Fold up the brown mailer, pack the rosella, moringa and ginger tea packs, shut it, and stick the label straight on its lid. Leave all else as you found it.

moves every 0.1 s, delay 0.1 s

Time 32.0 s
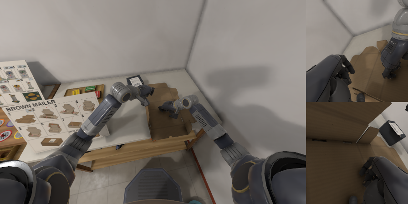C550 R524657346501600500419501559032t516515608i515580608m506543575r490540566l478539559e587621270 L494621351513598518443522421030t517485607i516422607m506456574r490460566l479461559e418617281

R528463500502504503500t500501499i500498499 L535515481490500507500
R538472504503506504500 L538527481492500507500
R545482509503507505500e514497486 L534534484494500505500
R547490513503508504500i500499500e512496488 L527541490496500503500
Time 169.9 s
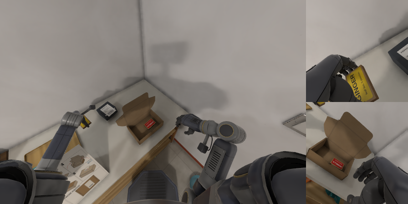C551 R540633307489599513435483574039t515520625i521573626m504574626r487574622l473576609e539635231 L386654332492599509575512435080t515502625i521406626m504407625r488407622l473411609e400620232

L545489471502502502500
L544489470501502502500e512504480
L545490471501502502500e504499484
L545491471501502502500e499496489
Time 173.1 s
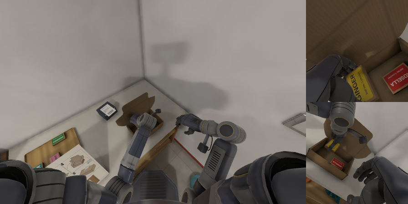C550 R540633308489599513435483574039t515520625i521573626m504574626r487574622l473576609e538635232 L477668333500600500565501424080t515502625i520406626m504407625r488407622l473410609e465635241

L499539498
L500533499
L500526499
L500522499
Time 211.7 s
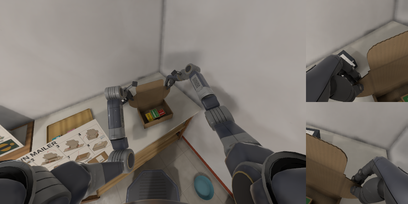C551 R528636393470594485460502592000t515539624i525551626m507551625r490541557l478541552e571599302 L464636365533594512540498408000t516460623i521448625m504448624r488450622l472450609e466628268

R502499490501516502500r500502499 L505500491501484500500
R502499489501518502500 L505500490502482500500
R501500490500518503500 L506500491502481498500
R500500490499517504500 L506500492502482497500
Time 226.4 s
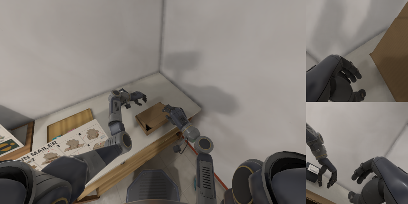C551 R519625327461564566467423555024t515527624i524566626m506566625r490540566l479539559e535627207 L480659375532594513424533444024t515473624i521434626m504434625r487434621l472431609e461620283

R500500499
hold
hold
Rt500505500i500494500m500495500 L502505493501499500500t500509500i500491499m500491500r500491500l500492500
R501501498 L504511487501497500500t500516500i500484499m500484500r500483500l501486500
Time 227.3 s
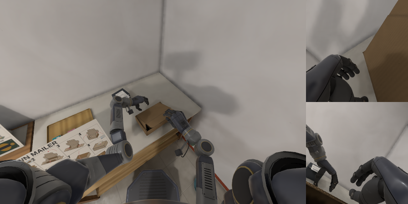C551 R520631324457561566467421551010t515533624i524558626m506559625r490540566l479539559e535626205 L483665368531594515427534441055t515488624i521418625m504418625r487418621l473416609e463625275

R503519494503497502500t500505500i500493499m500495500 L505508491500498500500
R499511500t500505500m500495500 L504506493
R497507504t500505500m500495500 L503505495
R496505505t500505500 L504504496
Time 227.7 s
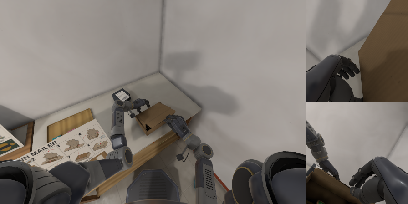C550 R521638323453557567467418547000t515538624i524551625m506553626r490540566l479539559e535626205 L484668365531594516428534439056t515489624i521418625m504418625r487417621l473415609e463628269

Rt500505499i499498500m500498499 L503502497
R499500500t501515494i498493497m499493496r500500498l500500498
Rt501510496i498493498m500495497r500500497
Rt501506498i499495499m500496499l500500498
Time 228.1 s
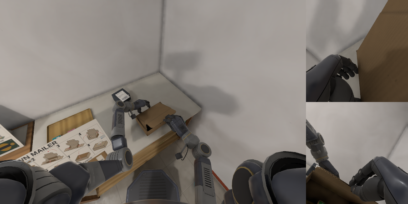C550 R520639324453558567467418547000t515543624i524550625m506550625r490540565l479539558e536626206 L485669364531594515428533439056t514489624i521418625m504418625r487417621l473415609e463629268

Rm500497499r500501498 Lt502500501
R500502499501500500500
R501506497t501504499i499500500m500499499
R502509497501500501500t501508498i499497499m500497499r500500501 L501500499
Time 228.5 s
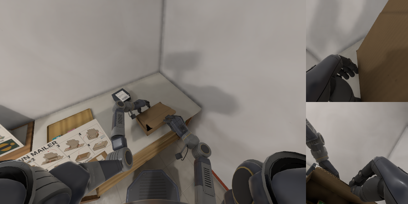C550 R520640324453557567467418547000t515541624i524548625m506549625r490541562l479539557e536626206 L485669365531594515428533439056t514489625i521418625m504418625r487417621l473415609e463629269

R501510498502500501500t501505498i499500499m500499499l500500501
R498510501503500502500t501508497i499496498m500496498
R493512508504500503500 Lt503499500
R489514514504500503500r500500499l501500499
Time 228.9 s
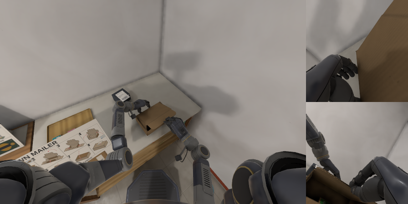C550 R520644324452553570469415544000t514541624i523547625m506549625r490541563l478539558e535626207 L485669365530594516428534439056t513489625i520418625m504418625r487417621l473415609e463629269

R486516516504499503500 Lt506499500
R483519517503499502500 Lt508499500i504499500
R483519518502499501500 Lt509499500
R486515517502500501500t502508498i500501500m499499499 Lt508499500i503499500
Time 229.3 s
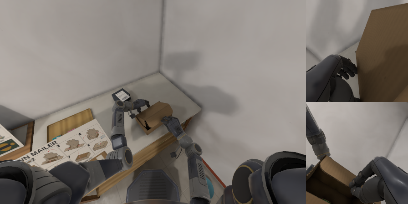C551 R516651330450548572472412540000t514539625i523546624m507549624r490541562l479539557e537630212 L485669365531594516429534439055t514489624i520418625m504418625r487417621l473415609e463628269

R487512516i500502501r500500501 Lt506500500i502499500
R492509509499500500500t502509497i500501500
R504504492497500498500t502511497m500497499r499500500 Lt503500500
R513496479493499495500t502513496i499496498m500495498
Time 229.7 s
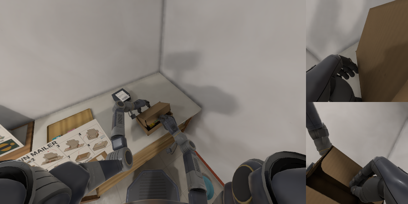C551 R513655335450548572473412540000t514542624i523549625m506550625r490541563l479539557e540632217 L485669365531594516428534439056t517489624i522418625m504418625r487417621l473415609e463629268

R516484475489499492500t502513496r500501498l500500499
R514471478486500490500l500501499 Lt501500500
R510459485486500489500
R506453491487500490500l500500499 Lt499500500i499500500
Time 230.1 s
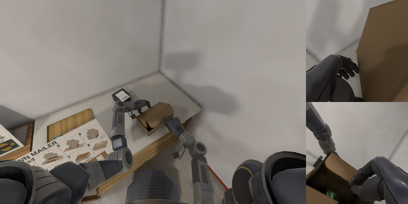C550 R519647325457566562462425554000t515543624i524549625m506550625r490541561l479540556e537628208 L486669364531594515428534439056t518489624i522417625m504418625r487417621l473415609e463629268

R504456495488500492500t501507497i499497499m500497498r500500497l500501498
R503466496491501494500t500502499i499499499m500499499 Lt498500500
R502483498t501501499i499499500r500500499l501500500 Lt498500500
Rt501503499r500500501 Lt498500500
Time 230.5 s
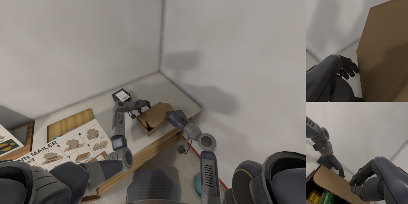C551 R521632323465578551455437564000t515543624i524550625m506550625r490541559l478541554e541629209 L486670364531594515428533439056t517489624i521417625m504418625r487417621l473415609e463629268

R500499499l500499501
hold
R500500499t501503499i500498499
Rr500500501
Rl501500501
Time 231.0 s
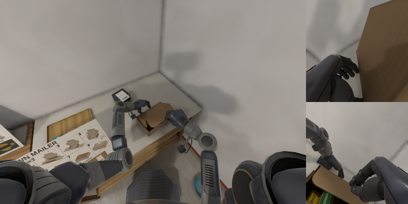C551 R521630323465579551455438564000t515542624i524550626m506550625r490541560l478540555e541629209 L486669364531594515428534439056t515489624i521417625m504418625r487417621l473415609e463629268

hold
R499500498
Rl500500499
R500500499t500504499i499498499m500498499
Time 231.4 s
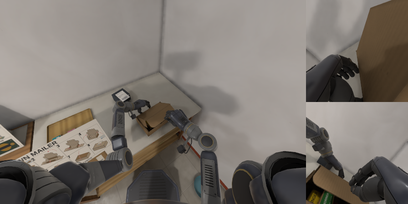C551 R521631323465579551455438564000t515542624i524550625m506550625r490541561l479540556e541629209 L486669364531594515428534439056t515489624i521417625m504418625r487417621l473415609e463629268

hold
R500500500
R497503505499499499500t500499500i500503501m500503501l500500501
R494508511498498499500t500486501i501514502m501515502r499500502l500500502
R492511515498498499500t500476500i500522500m501525501
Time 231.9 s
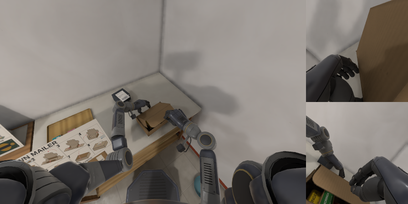C550 R520632325465579550454439564000t515541624i524552626m507552625r490541561l479540555e542630211 L486669365531594515428534439056t515489624i521417625m504418625r487417621l473415609e463629268

R492510517498498498500t500477500i500520500m500521499r500500502l500500502
R493509515498498498500i499515499m499513499r500500502l500500502
R494509511r500500502
R495509506499500500500l500500502
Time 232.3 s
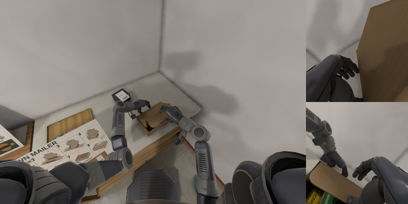C551 R517637331465582546450442565044t515517625i524576626m507577625r490541564l478540558e545633219 L486669364531594515428533439056t515489624i521417625m504418625r487417621l473415609e463629268

R496509503r500499501
R497508503r500499501
R496508504t500501500l501499500
R494510507l501499500
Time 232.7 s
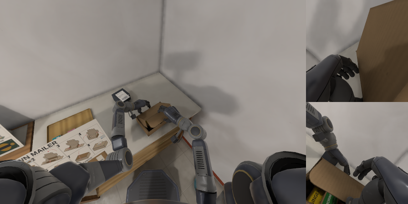C550 R515641334465582545451443566047t515515624i524578626m506577626r490540566l478540559e546634221 L486669364531594515428534439056t515489624i521417625m504418625r487417621l473415609e463629268

R492513509
R491513510
R489513512
R488515513m500507503
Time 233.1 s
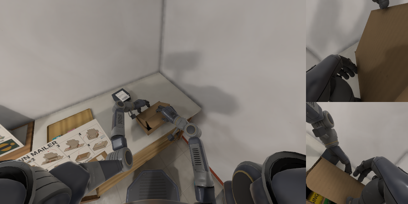C550 R512645338465582546451442565043t515516625i524578626m506569622r490540566l479539559e548635224 L485669365530594516429534438056t514489624i519418625m504418625r487417621l473415609e463629269

R487517513t500502500m500513506 Li502500500
R489520509m501521509 Lt503500500
R493523504m501530512 Li505500500
R499520500t501505499m500508501 Lt503500500
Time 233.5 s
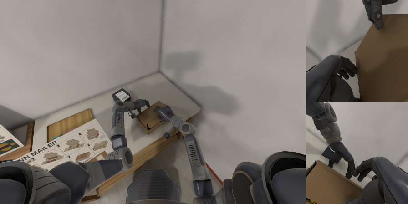C551 R509652342465582545451443566050t514514625i524578626m506578626r490540566l479539559e550636228 L485669365531594516429534438056t514489624i519418625m504418625r487417621l473415609e463628269

R503517495m500497499 Lt503500500
R503511495t501506499m500493498 Li503501500
Li503501501
Rt501505500 Lt502500501
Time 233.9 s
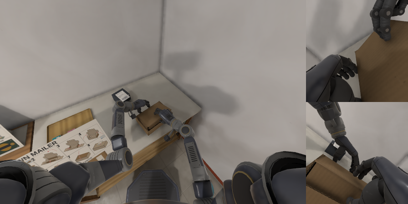C551 R510658341465582545450443566048t515515624i524578626m506578626r490540566l479539559e549635226 L485669365530594516429534438056t515489624i521418625m504418625r487417621l473415609e463629268

R499501500
Rt501505501
Lt501500500
R499500499500499499500 Lt500497500i501504500m500504500r500504500l500506500
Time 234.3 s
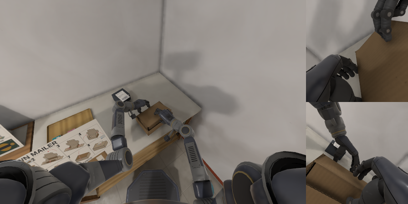C551 R510658341466582545450443566047t515515624i524578626m506577625r490540566l479539559e549635226 L485669365531594516429534438056t516489625i521418626m504418625r487417621l473415609e463629268

R500500498495499496500t501506500 Lt499490499i500510499m500505500r500510500l500507500
R502500497490499492500 Li500505499m500505500r500505500l500507500
R504500496488498490500 Lt500496500i500505500m500505500r500505500l500505500
R505502496488499490500 Lt500497500i500505500m500505500r500503500
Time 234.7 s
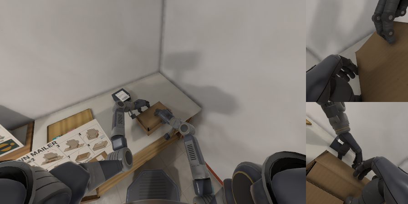C551 R511659340472589536445455570045t516517625i524578626m506577625r490540566l479539559e550636228 L485669365531594516429534438043t515481624i521422625m504423625r487424621l472423609e463629268

R506508495491500493500
R506514494495500496500t500500499i500499500 L499498499t500495499i500503500m500501500
R504516495t499497500 L494490504501498500500t501483496i500509498m500504499
R502515497t499496500m499497500 L489479508501495500500t502473492i500514497m501508498e504496506
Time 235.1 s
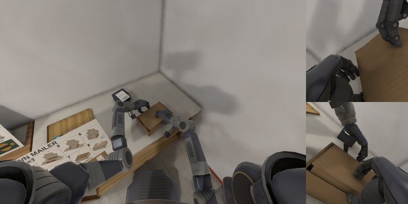C551 R513663337480595526441467574044t516520624i524578626m507580625r490540566l479539559e551636232 L485669365531594516429534439035t515477624i521427625m504427625r487427621l472425609e464629268

R501509498m499496500 L486470505500496500500t500505501i500499500m500500501
R501502498 L486463500499497500500m500497501
R502489497m500495500 L488461492498494502500
R504475497m500495499 L492463484497491504500t499507501
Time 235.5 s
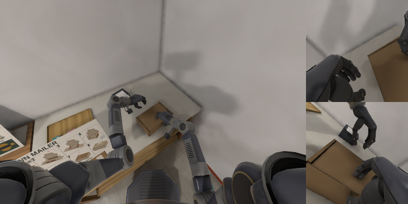C551 R514665337480595525441468574046t515517624i524577626m506578626r490540566l479539559e551636231 L479655366529594518433533434031t516475624i521429625m504429625r487427621l472425609e464627270

R507464499502500502500m500500499 L497473479496489505500
R511461503505500504500m500502500 L501483477495486505500
R516462509508500506500 L504490477495485506500
R519463513509500508500 L505493477495485506500
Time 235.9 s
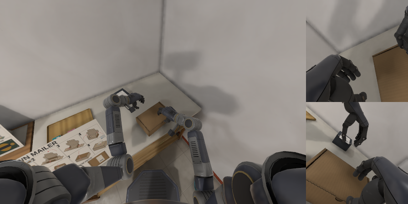C551 R517650338476592530442461572045t515517624i524577626m506577625r490540566l479539559e551636232 L478645358519597516445524420036t515479624i521428625m504428625r487427621l472425609e465631263

R518468513509500508500 L504492472494486506500
R515475510507500506500 L503489465495488506500
R508485505504500503500 L499486458497495504500
L495484454499503501500
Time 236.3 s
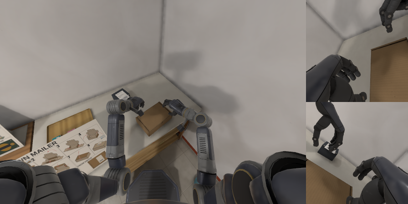C551 R524637343467585541447448567045t515517624i524577626m506577625r490540566l479539559e551637236 L478641344507599512459514410036t515479624i521428625m504428625r487427621l472425609e462634252

L492484455501511499500
L491484458503515498500
L491484460503517497500
L491484460503518497500
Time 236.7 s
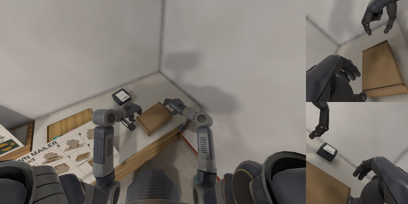C550 R524637344467585541447447566045t515517624i524577626m506577625r490540566l479539559e551637237 L475633326510599514446517418036t515479624i521428625m504428625r487427621l472425609e453637241

L491484460503518497500
L491485460503517497500
L491486463503516497500
L493488469503514498500
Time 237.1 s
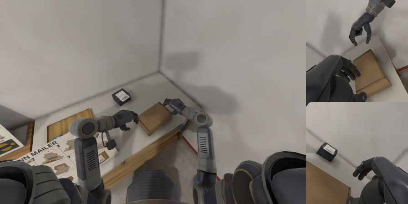C550 R524637344467585541447447566045t515517624i524577626m506577625r490540566l479539559e551637237 L472627308518597515428523435036t515479624i521428625m504428625r487427621l472425609e446637233

L496493481502509499500
hold
hold
hold
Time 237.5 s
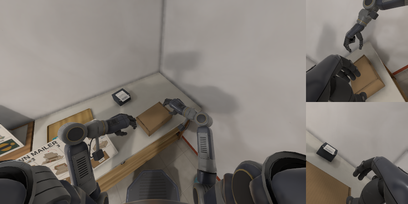C550 R524637344467585541447447566045t515517624i524577626m506577625r490540566l479539559e551637237 L470624302520597516422526443036t515479624i521428625m504428625r487427621l472425609e445636230

L500499499
L500499499
hold
R500498499
hold
